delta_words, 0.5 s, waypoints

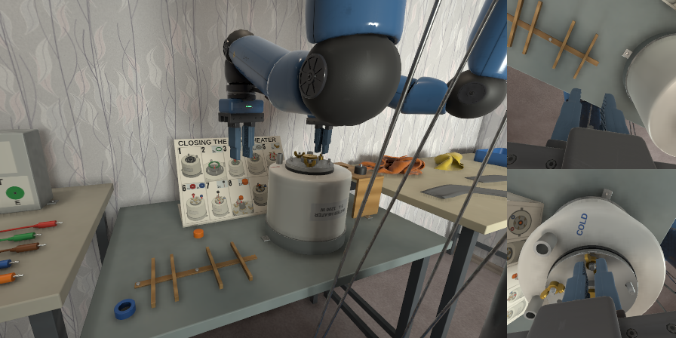R 213 131 713, 0 100 0, 77 0 -63, 13. L -26 115 548, 0 100 0, 76 0 64, 26. Base. Camera 394, 1 27 96, 100 -2 0

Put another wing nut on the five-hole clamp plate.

R left 11 up 18 away 59 tipaway 2 ccw 23 tipleft 3 open 15 L right 0 B500500500
